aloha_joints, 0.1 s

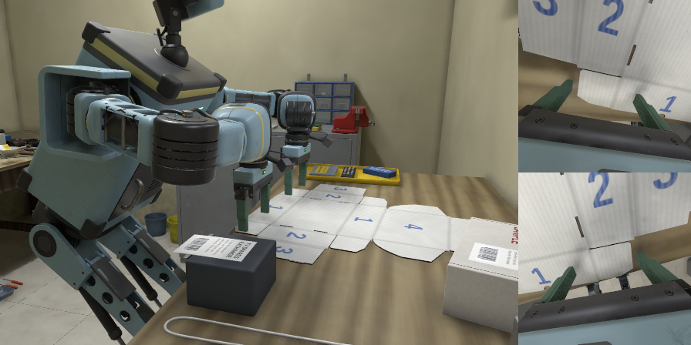R joints 118 38 -91 130 -97 88 -79, 382 -120 25, 1 3 -100, -16 -99 -3, 110. L joints 114 44 -86 122 84 -90 69, 430 159 25, -1 -3 -100, -16 -99 3, 110. Torso joints 313. Base. Camera 617 -1002 353, -24 94 -24, 97 25 0
[1.998, 0.762, -1.502, 2.129, 1.473, -1.567, 1.196, 1.00, 2.053, 0.663, -1.583, 2.264, -1.687, 1.538, -1.376, 1.00, 0.313, 0.000, 0.000, 0.000]

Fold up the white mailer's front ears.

[1.972, 0.759, -1.515, 2.122, 1.441, -1.548, 1.193, 1.00, 2.025, 0.663, -1.603, 2.261, -1.729, 1.523, -1.378, 1.00, 0.313, 0.000, 0.000, 0.000]
